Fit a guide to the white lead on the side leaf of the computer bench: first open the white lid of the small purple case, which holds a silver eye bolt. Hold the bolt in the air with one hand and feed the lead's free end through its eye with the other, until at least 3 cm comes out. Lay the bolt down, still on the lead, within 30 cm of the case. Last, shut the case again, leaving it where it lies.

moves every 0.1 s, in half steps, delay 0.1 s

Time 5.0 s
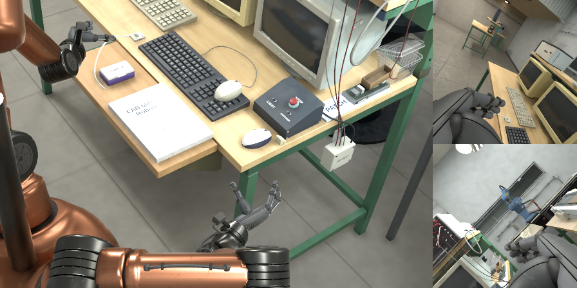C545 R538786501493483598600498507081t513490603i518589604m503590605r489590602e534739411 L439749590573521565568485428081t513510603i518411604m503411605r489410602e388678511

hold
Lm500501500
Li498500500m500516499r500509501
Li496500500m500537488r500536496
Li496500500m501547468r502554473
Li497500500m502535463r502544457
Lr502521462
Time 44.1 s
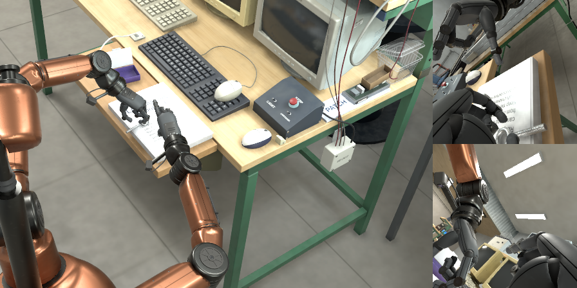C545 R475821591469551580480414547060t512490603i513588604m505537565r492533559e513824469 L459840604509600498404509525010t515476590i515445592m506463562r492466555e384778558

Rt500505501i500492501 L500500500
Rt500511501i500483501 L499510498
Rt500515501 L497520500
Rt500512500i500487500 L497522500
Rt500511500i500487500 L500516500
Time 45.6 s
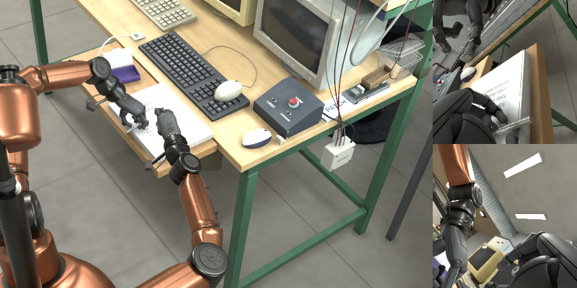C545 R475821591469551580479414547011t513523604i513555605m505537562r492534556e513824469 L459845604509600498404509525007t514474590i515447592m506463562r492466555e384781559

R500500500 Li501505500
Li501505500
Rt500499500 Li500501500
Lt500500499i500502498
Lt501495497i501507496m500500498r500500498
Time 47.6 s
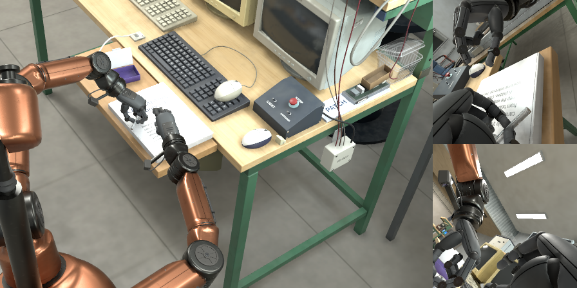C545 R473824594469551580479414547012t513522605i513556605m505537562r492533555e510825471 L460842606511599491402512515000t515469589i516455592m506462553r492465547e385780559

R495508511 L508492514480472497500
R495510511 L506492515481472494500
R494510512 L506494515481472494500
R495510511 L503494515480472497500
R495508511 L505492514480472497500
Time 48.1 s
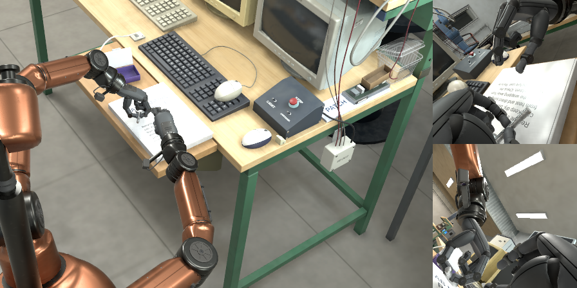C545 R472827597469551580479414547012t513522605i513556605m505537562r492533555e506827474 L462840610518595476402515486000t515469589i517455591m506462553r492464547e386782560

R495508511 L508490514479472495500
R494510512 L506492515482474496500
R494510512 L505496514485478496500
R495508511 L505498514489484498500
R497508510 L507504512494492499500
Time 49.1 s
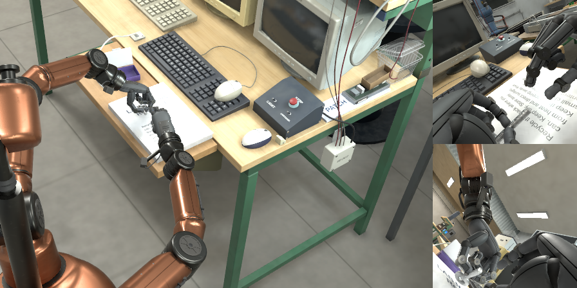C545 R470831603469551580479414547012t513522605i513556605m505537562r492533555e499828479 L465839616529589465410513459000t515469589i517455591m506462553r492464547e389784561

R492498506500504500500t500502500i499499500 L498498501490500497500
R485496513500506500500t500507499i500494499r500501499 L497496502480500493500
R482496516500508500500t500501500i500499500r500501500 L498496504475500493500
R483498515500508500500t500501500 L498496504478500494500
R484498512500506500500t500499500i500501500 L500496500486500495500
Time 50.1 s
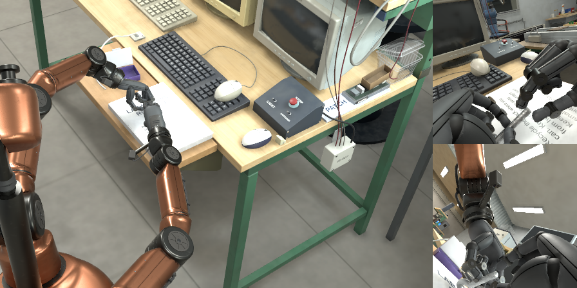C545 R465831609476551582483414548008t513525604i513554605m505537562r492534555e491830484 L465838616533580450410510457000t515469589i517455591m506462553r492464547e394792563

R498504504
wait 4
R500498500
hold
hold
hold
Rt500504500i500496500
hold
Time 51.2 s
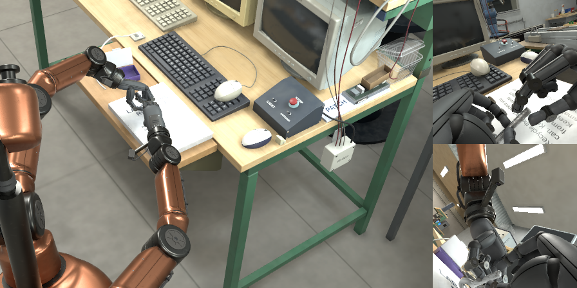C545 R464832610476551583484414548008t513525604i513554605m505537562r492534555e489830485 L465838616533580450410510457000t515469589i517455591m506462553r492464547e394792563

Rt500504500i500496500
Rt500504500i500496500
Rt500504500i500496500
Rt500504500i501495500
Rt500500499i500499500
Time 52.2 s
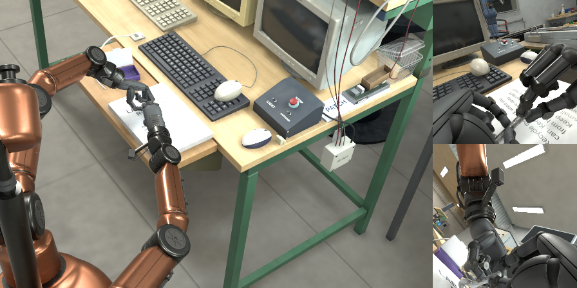C545 R464832610476551583484414548000t513532604i517546605m505537559r492534553e489829485 L465838616533580450410510457000t515469590i517455591m506462553r492464547e394792563

Rt501503500i497499500r500500498
Rt502502499m500500497r500500498
Rt502494502i498504502m500500505r500499504
Rt503489501i498514502m500500505
Ri498514502m500500505r500500504
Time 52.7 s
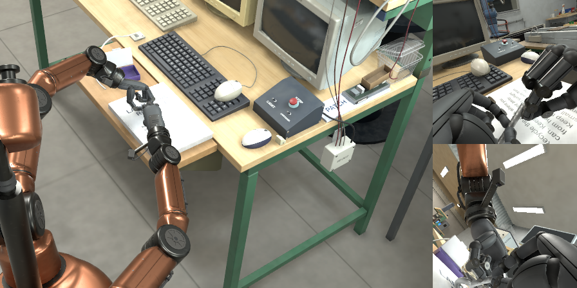C545 R464832610476551582483414548000t510532604i515541604m505537559r492534553e489829485 L465838616533580450411510456000t516469590i517455591m506462553r492464547e394792563

Ri498513501
hold
Ri499502500
hold
hold
Ri500499500
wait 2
R502500499t500501500i500498500
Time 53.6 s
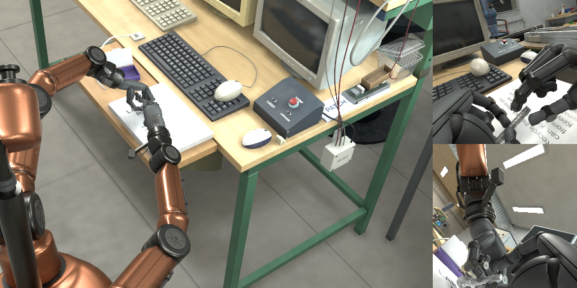C545 R464832610476551583484414548009t513524604i513554605m505537562r492534555e489829485 L465838616533580450410510457000t516469590i517455591m506462553r492464547e394792563

R504502499t500506499i501494499m500500499r500500499
Rt500501500i500499500m500499500r499500500 Lt501488493i502512493
R502500499t500504499i501495499m500500499r500500499
Rt500499500i499500500m500500501r500500501
Rt500503499i500496499m500500499r500500499
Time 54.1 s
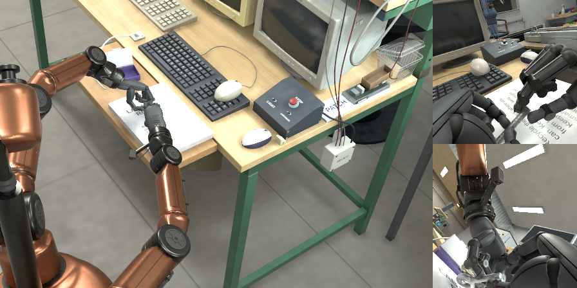C545 R465832610476551583483414548004t513527604i513551605m505536562r491534555e489829485 L465838616533580450410510457000t516469590i516455592m506462553r492464547e394792563

Rt500499501i500502501m500500501r500500501
Rt500501500i500499500m500501500r500500499
R500498500t500505499i501495498m500500498r500500498
R501498502t500499500i500502500m500500501r500500501
Rm500500501r500500501
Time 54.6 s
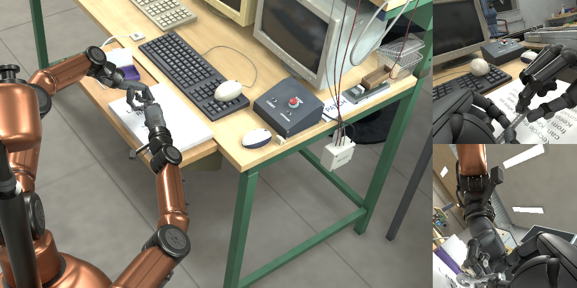C545 R465832610476551583483414548000t513529603i514547604m505537561r492534554e489829485 L465838616533580450410510457000t516469590i516455592m506462553r492464547e394792563

R503500500t499497501i499505501
Rt500501500i500499500
Rt501506499i501494499m500500498r500500498
Rt500504501i500497501m500499500r500500501
Rt500501500i500499500r500500501
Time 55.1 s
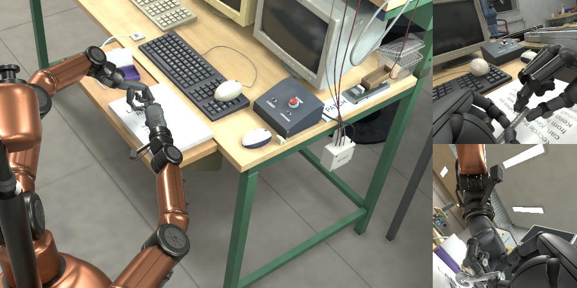C545 R465832610476551582484414548000t513530604i514548605m505537562r492534554e489829485 L465838616533580450410510457000t516469590i516455592m506462553r492464547e394792563

Rt500504498i500496498m500500499r500500499
Rt501507497i501494497m500500497
Rt500505499i500496499r500500497
Rm500500497
Ri501496499m500500497r500500498
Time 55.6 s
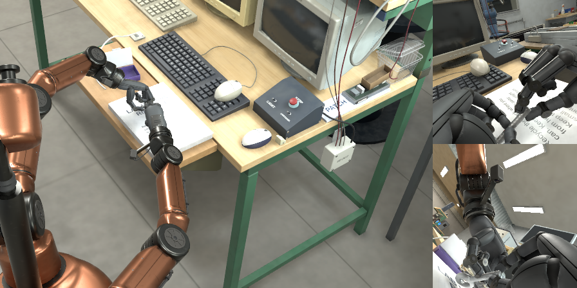C545 R465832610476551583484414548000t513531604i513548605m505536560r492534553e489829485 L465838616533580450410510457000t516469590i516455592m506462553r492464547e394792563

Rt501506498i501495498r500500498
Rm500500497r500500498
Ri501495498r500500498 Lt501490494i502509494
Ri501494498m500500498r500501498 Lt500497498i501503498
Rm500501498 Lt500501500i500499500
Rt500506498r500501498 Lt500503500i499497500
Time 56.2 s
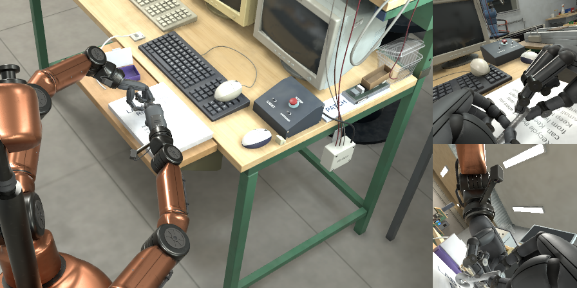C545 R465832610476551583484414548000t513531604i514547605m505537555r492534550e489829485 L465838616533580450410510457000t516470590i516455592m506462553r492464547e394792563

Lt500505501i499495500
Rm500500499r500501499 Lt499508501i498490500m500501504r500501504
Lt499504500i499493500m500502506r500502506
Rt501507498i501493498r500501499 Lt499501500m500502506r500502507
Lm500500505
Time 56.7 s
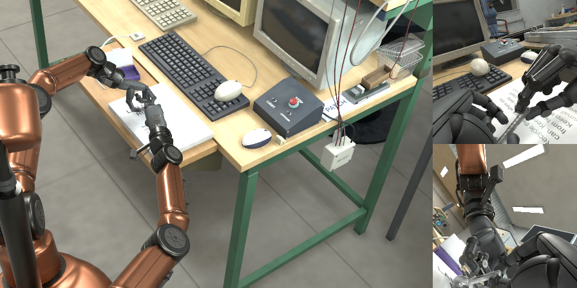C545 R465832610476551582484414548000t513531604i514547605m506538554r492536548e489829485 L465838616533580450410510457009t515476591i515447592m506463555r492465549e394792563

Lm499500504r500500503
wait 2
Lt500501501i500499502
Lt500506507i498492508
Lt500518513i498480513
Lt499526512i498473510
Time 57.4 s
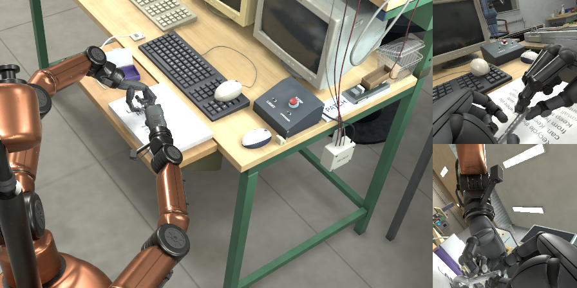C545 R465832610476551583483414548000t513531604i514547605m506537553r492536547e489829485 L465838616533580450410510457012t515478593i514443595m505464562r492466555e394792563

Lt499526506i500476503
Lt498518500i501487499
Li501494498
Lt499504499
Li500499500
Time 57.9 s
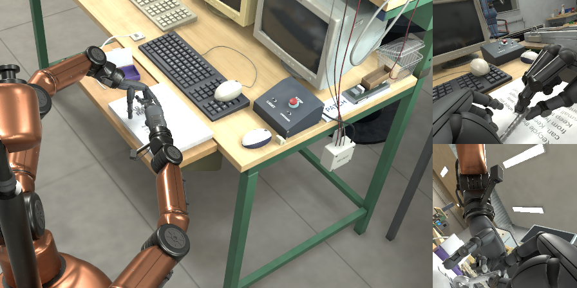C545 R465832610476551582484414548000t513531604i514547605m506537553r492536547e489829485 L465838616533580450410510457058t513509604i513412604m505464562r492466555e394792563

hold
hold
L493484510t500494501i500511502
L485470521t500489501i500512501
L482466526t500485501i500512501
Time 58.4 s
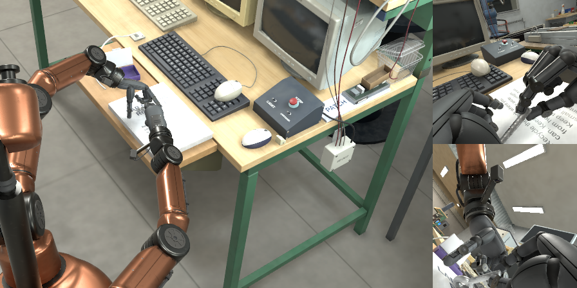C545 R465832610476551582484414548000t513531604i514547605m506537553r492536547e489829485 L464837617533580450411510456058t512509604i513414605m505464562r492466555e395792563

R500498500 L479470528501500502500t500488500i500511500
R500496500 L471472531513498508500t500488500i500512500
R499492498t502507498 L463474534523498515500t500487500i500511500
R499490498 L457476536529496519500t500488500i500511500
R500492500 L458480538530496518500t500490500i500512500
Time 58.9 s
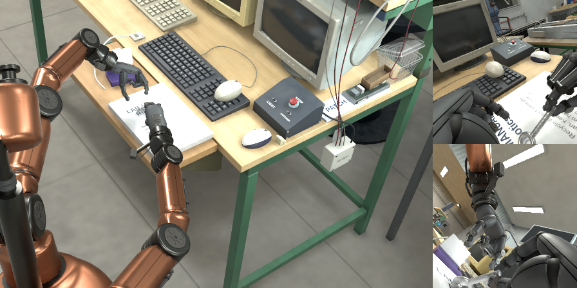C545 R465832610476551582483414548000t513532604i514547605m506537553r492536547e489829485 L457829626529586458410509456028t513489605i513434605m505464562r492466555e401793564

R500492500 L457482539530496518500t500491500i500508500
R499492498 L457480539530496518500t500492500i500506500
R500492497 L457482539529496519500t500496500i500504500
R502492499 L457482539529496519500t500499499i500503499
R500494500 L458482538530496518500t501491497i501511497m500500499r500500499
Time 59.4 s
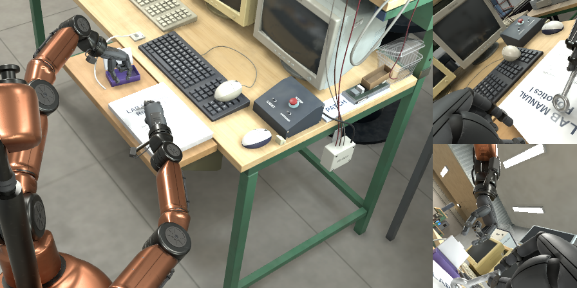C545 R465830610476551582483414548000t513532604i514548605m506537553r492536547e490828485 L445825638515598485411507455009t513476605i513445606m505464562r492466555e399787563

L456482538530496518500t500499500i499500500m500499500r500500501
R499498498 L456482538529496519500t500500501
L457484539529496519500i499495501r500500501
L458484541530496518500
L457482539530496518500
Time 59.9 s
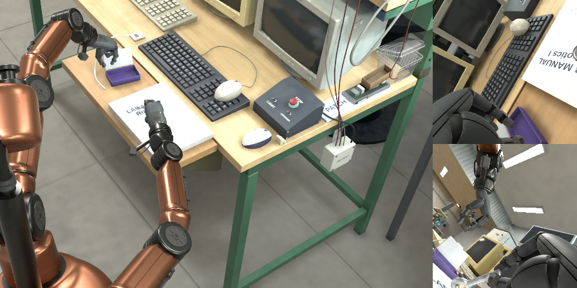C545 R465829610476551582483414548000t513532604i514548605m506537553r492536547e490827485 L432820650498599513412505454007t513474605i513447605m505463562r492466556e396781561

L458482538530496518500
L462484536527496517500
L474492522517498510500
L490496507
hold
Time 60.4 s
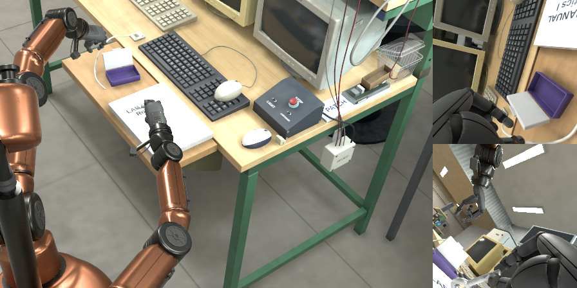C545 R465829610476551582483414548000t513532604i514548605m506537553r492536547e490827485 L422817660484592536412504452007t513475605i513447605m505463562r492466556e393778559

hold
hold
hold
L500500500
R500496500e503500500 L500506500e498510501
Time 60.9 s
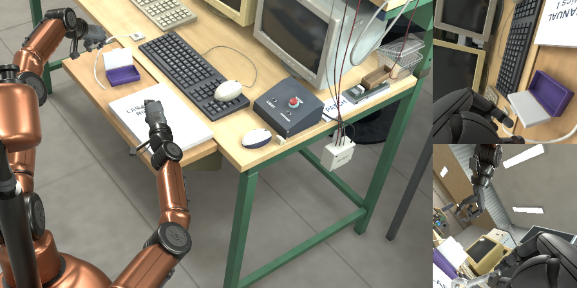C545 R465829610476551582483414548000t513532604i514548605m506537553r492536547e490827485 L422816661484592536412504452007t513475605i513447605m505463562r492466556e393778559

Re506504501 L502514499e498518501
Re507508500 L499522498e500524500
Re508510501 L499526498e500528500
Re508510501 L500530500e500532500
Re510510500 L500534500e500536500
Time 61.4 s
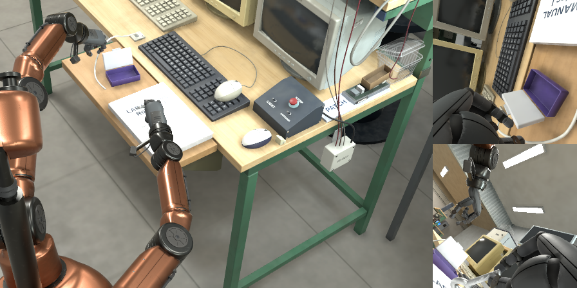C545 R465829611476551582483414549000t513532604i514548605m506537553r492536547e491829485 L422821661484592536412504452007t513475605i513447605m505463562r492466556e393783559

R499496498e508510501 L500536500e500538500
Ri501492497e508510501 L500538497e500538500
Re506510501 L500536497e500538500
Re506508501 L500534500e500538500
Re503506500 L500530500e501532502
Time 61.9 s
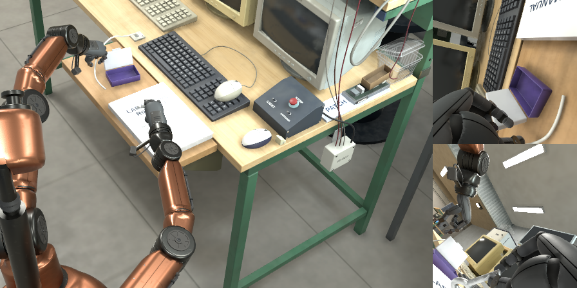C545 R465829610476551582483414549000t513532604i514548605m506537553r492536547e493832486 L422831661484592536412504452007t513475605i513447605m505463562r492466556e393793559

Re503506500 L499524498e500526500
L499518498e500518500
R500500500 L500510500e500512500
hold
hold
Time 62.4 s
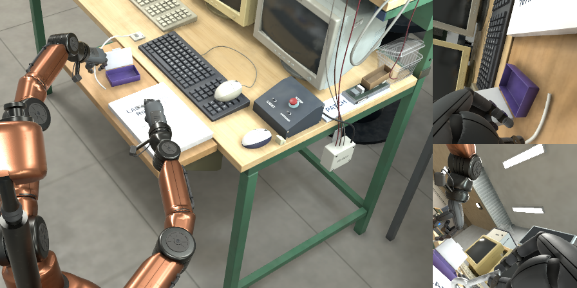C545 R465829611476552582483414549000t513532604i514547605m506537553r492536547e494833486 L422838661484592536412504452007t513475605i513447605m505463562r492466556e393800559

L499502498
R500500497 L500516500498498501500
L500528503496494501500
L502532503496492501500
L501530502497494500500
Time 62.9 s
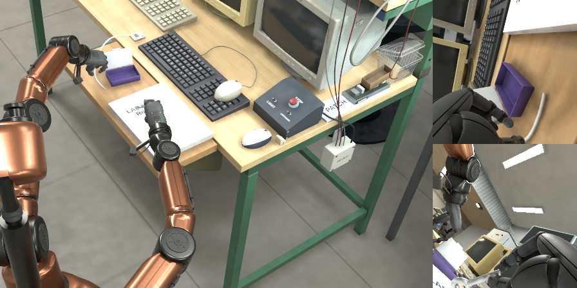C545 R465829610476552582483414549000t513532604i514547605m506537553r492536547e494833486 L422841661483592535413503450007t513475605i513447605m505463562r492466556e393801560

L498524501
L498518501
L500514500
L500512500
hold
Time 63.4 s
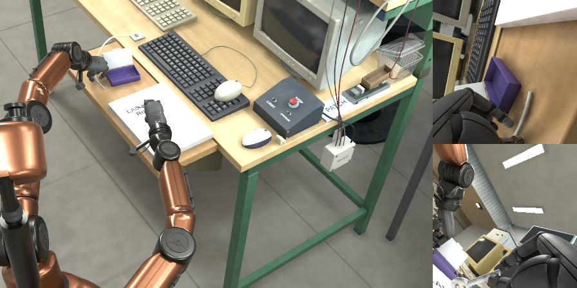C545 R465829610476552582483414549000t513532604i514547605m506537553r492536547e494833486 L422847661483593533415503448007t512474605i513447605m505463562r492466556e393803560

hold
L498508501
L499504498t501494500i500504500
hold
Lt501494500i500504500
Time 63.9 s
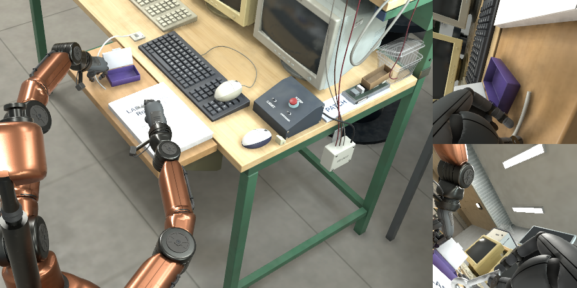C545 R465829610476552582483414549000t513532604i514547605m506537553r492536547e494833486 L422847661482593533415502448004t511473605i513449605m505463562r492466556e393803560

L500504500t501493499i500505500
Li501504500
Lt502494500i501505500
Lt501496500i501506499
Lt501496500i501506499
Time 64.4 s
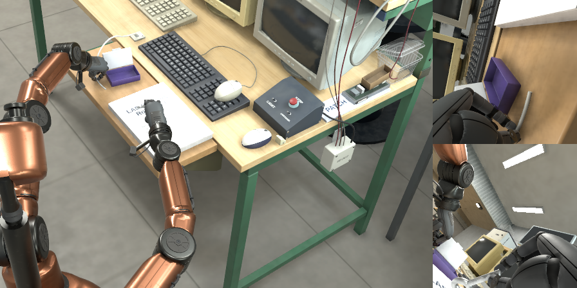C545 R465829610476552582483414549000t513532604i514547605m506537553r492536547e494833486 L422847661483593533415503448000t512465605i514454606m505463562r492466556e393802560

Lt501494499i501506498
Li500503499
Lt501493498i501508498r500500499
Lt501489496i502512496m500500497r500500497
Lt502487495i503515495
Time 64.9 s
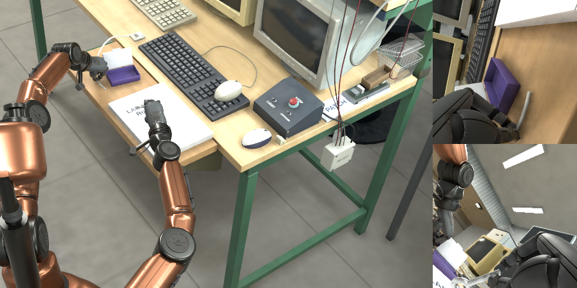C545 R465829610476552582483414549000t513532604i514547605m506537553r492536547e494833486 L422847661483593533415503448000t512464605i514455606m505463562r492466555e393802560

hold
Lt501486495m501500497r500500498
L500508497498500501500r500500498
Lm500500497r500500498
Lm500500498r500500498
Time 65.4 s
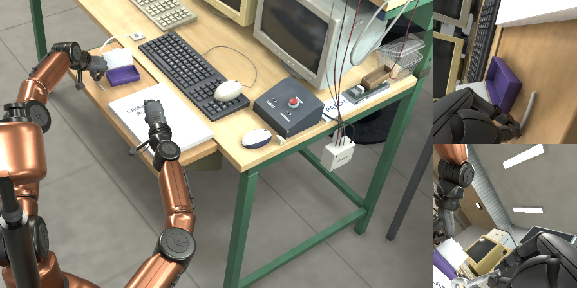C545 R465829610476552582483414549000t513532604i514547605m506537553r492536547e494833486 L422847661482592534415503448000t515463605i518457606m506463557r492466551e393802560

L500504497t499493497i497508496m500500501r500499500
L500500497t501504499i496499499m500501504r500500503
L500498497t501512500i496491500m500500505r500500505
L498492501t503513500i498488500m500500505
L496486508t502512500i498491500
L492486513503502500500t501505500i499496500
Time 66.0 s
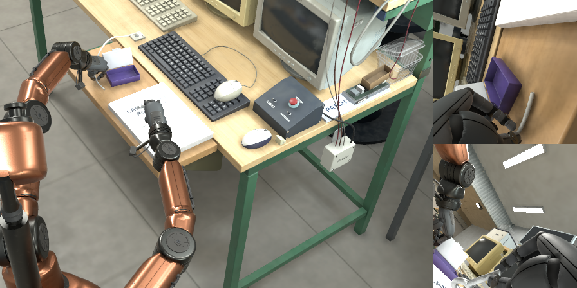C545 R465829610476552582483414549000t513532604i514547605m506537553r492536547e494833486 L422846661482593533415502448001t512470604i514451605m505463561r492466555e393802560

L493492510511512502500t500501500
L492496506521522505500
L491498504525526507500
Rt500506498i501492497 L494500505526526505500
L495504506526526505500
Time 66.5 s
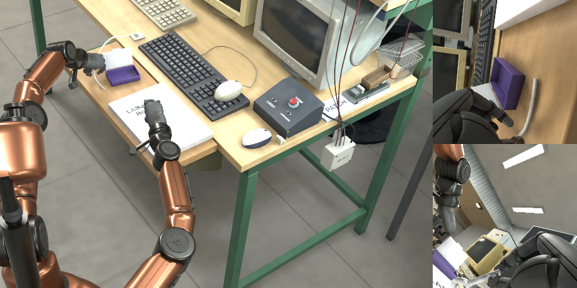C545 R465829610476552582483414549000t513532604i514547605m506537553r492536547e494833486 L420844664485587547408506460007t513475604i513447605m505463563r492466555e389803560

L493502508526526505500
L493502508526526505500
L495504506525524507500
L495502504515516504500
hold
